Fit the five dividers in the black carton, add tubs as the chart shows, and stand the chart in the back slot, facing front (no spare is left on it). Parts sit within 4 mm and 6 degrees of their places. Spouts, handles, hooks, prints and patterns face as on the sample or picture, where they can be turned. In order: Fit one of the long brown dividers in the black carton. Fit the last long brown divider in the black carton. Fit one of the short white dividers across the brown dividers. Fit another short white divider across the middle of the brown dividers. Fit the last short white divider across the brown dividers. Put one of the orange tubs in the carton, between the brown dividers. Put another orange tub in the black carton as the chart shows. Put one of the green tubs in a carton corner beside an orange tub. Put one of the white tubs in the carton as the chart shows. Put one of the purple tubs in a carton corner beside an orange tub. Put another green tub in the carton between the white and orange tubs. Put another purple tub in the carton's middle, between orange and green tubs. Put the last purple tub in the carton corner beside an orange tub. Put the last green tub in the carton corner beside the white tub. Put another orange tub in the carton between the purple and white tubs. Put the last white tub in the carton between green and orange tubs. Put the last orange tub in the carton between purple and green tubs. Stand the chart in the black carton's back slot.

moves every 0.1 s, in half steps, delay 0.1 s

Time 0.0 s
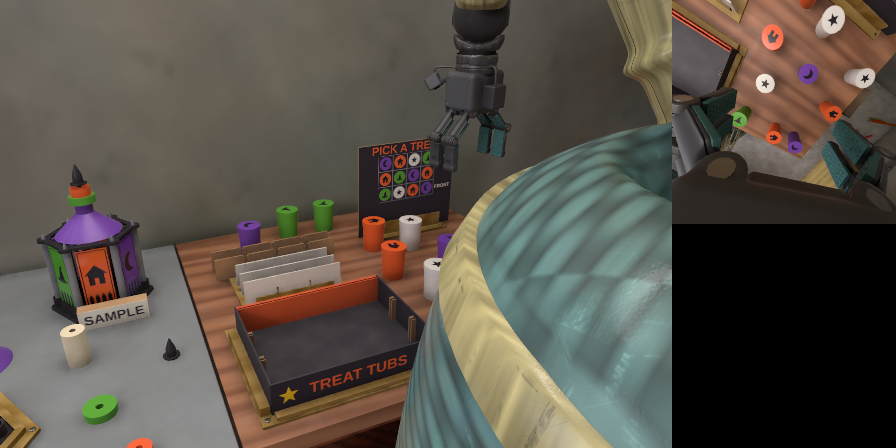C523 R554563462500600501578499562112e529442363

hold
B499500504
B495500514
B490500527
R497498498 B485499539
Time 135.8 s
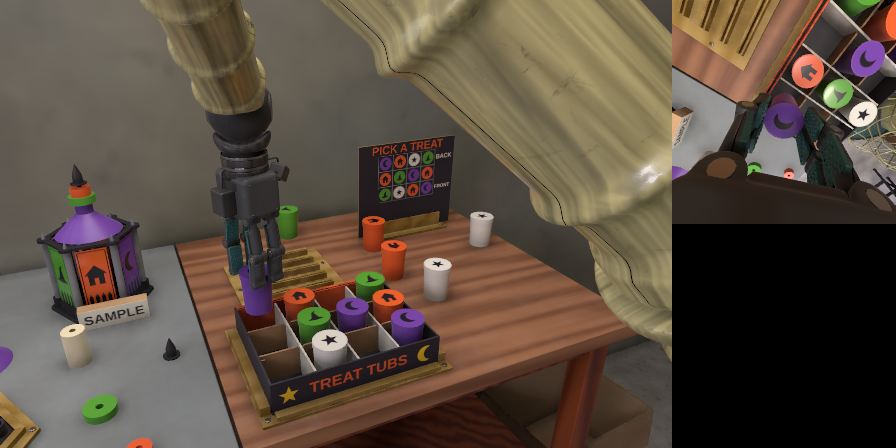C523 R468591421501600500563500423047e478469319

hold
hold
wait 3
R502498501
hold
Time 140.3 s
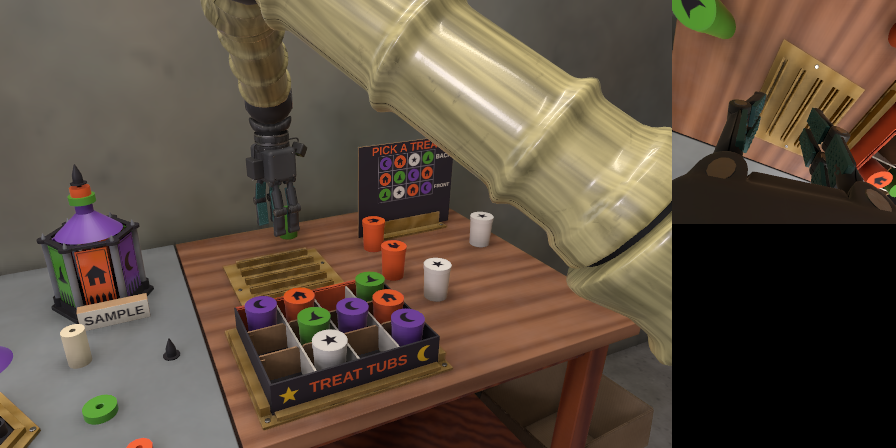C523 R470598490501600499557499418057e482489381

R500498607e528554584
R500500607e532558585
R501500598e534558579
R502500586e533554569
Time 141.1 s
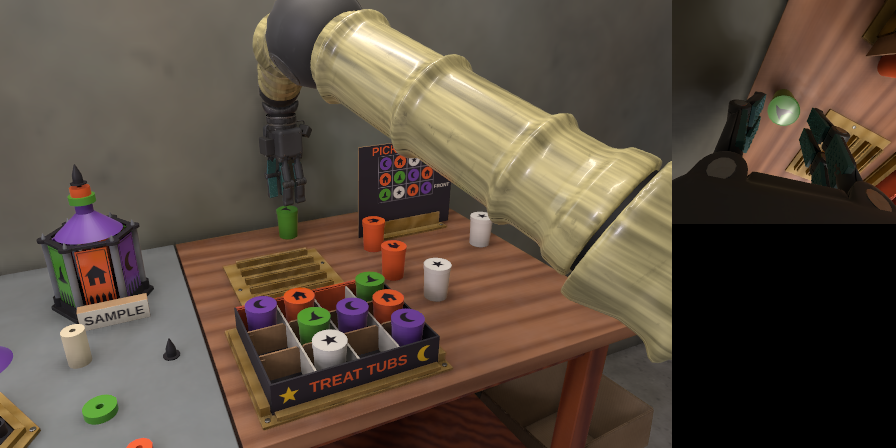C523 R471598524501600500557499418057e494510409

hold
hold
hold
R501518496502502501500
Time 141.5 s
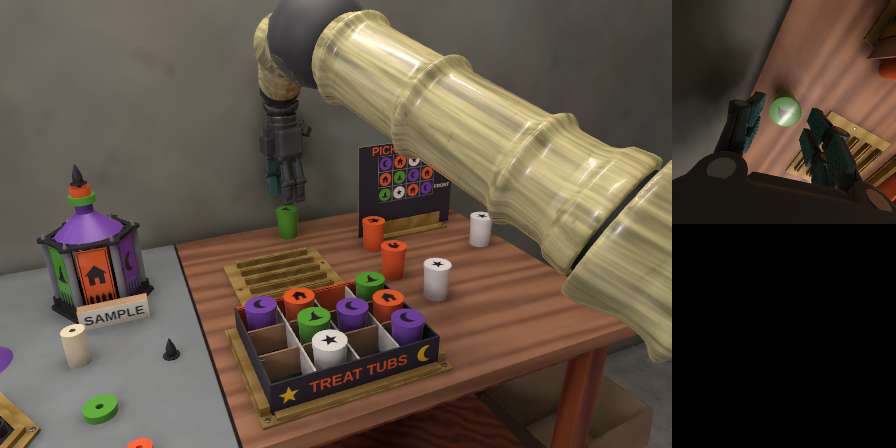C523 R471598523501600500557500418057e494510409

R502534494
R501536496
R501528498
R501516498
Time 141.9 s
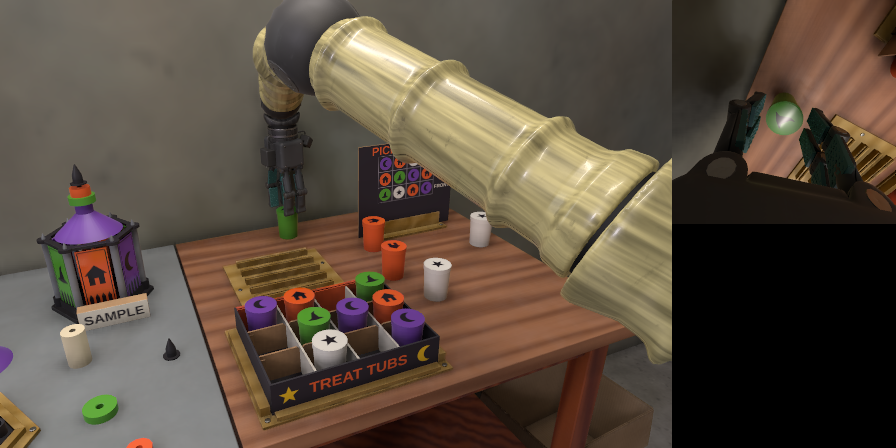C523 R471606523501600501557500418057e493513409

R499506497
R499502497
hold
R501498498500500500485
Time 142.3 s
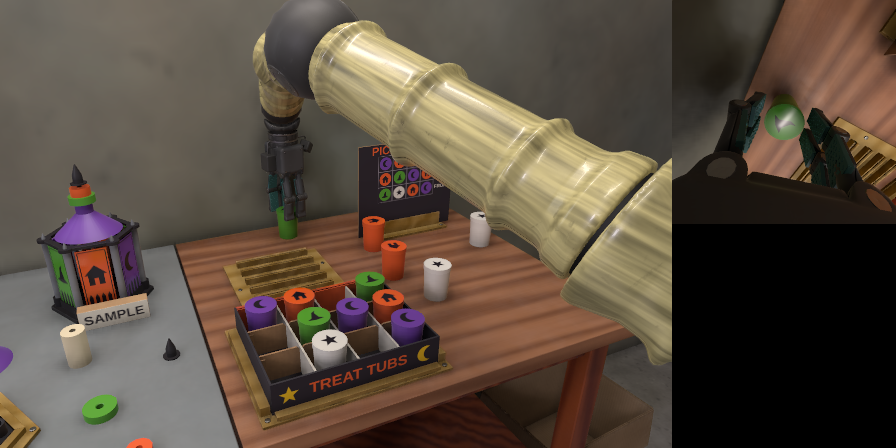C523 R471607523501600501557500418057e492513409

hold
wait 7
R499496497
hold
hold
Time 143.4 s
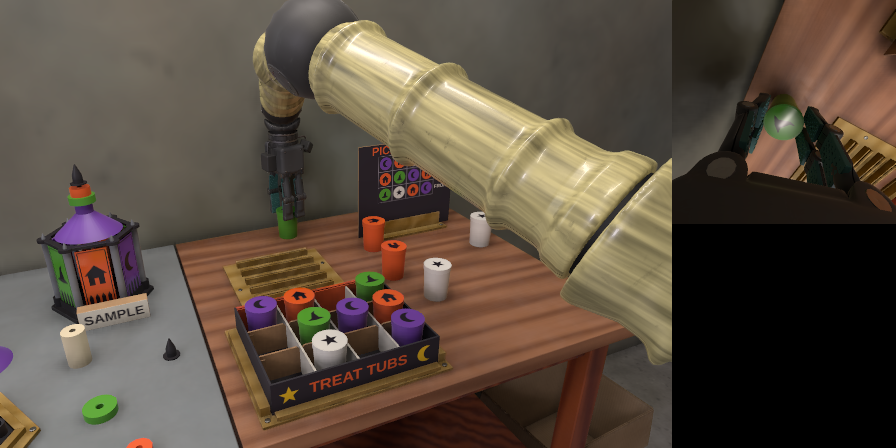C523 R471607523501600501557500418046e492513409

hold
R501478498500498500500
R501454498500492500500
R499432497500482500500
R501424496500472500500e513464492
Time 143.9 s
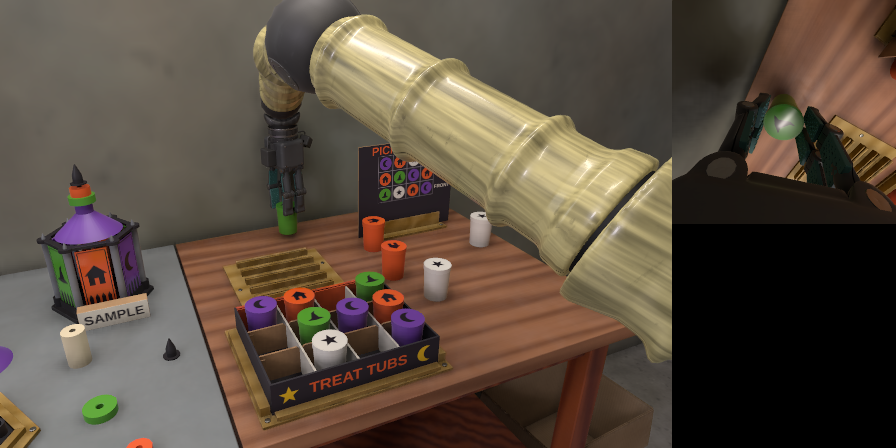C523 R471600523501600501560500420046e494508408

R501428488500466500500e510458485
R501442474500464500500e506450477
R501460455500462500500e499442463
R504476437500462500500e494438452
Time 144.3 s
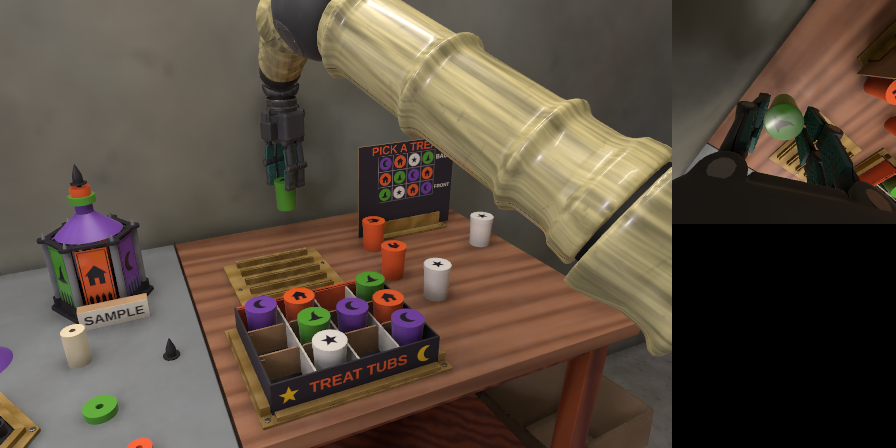C523 R471587519500600501579500439046e495497403

R505488426498464499500e493438447
R507496422498464499500e495440443
R506498420498462499500
R506498420498462499500
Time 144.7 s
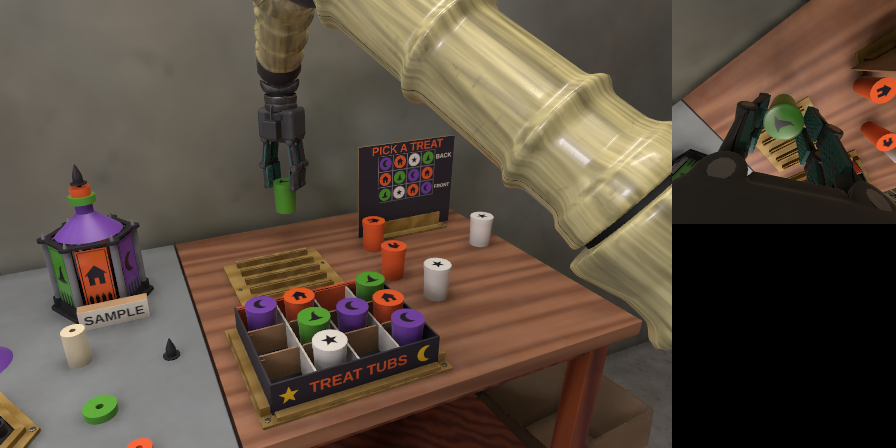C523 R473585503500600501593500464046e495483390

R506496420500464500500
R506496420500464500500
R506496420498464499500
R503498420498464499500
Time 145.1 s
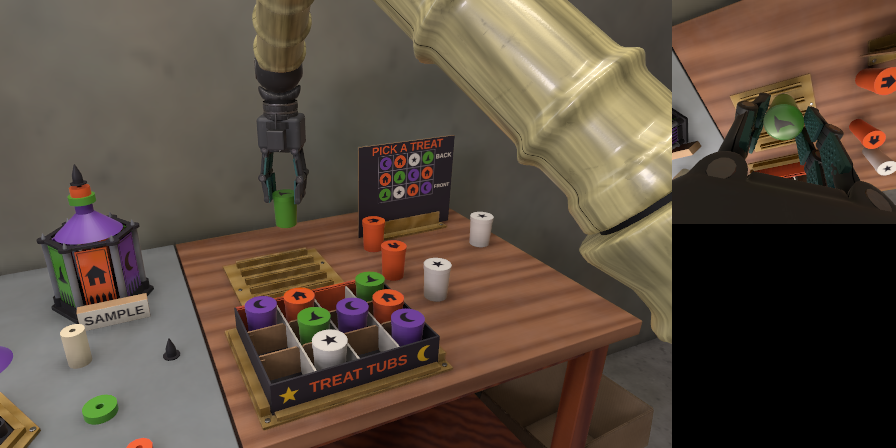C523 R474585485500600501600500492046e498470379

R505498421498464499500e514456451
R506496420500462500500
R506498420500462500500
R506498420498464499500
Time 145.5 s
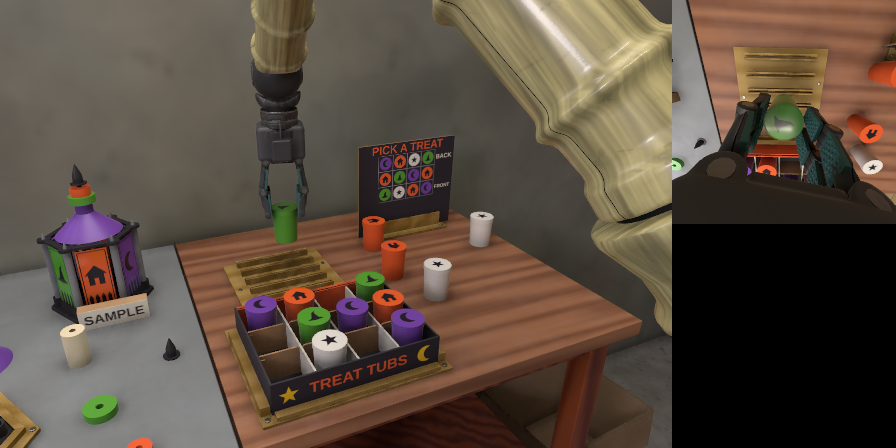C523 R475585468500600501598500521046e502460369

R508498421498464499500
R505498421498462499500
R506496420498464499500
R506496420500464500500
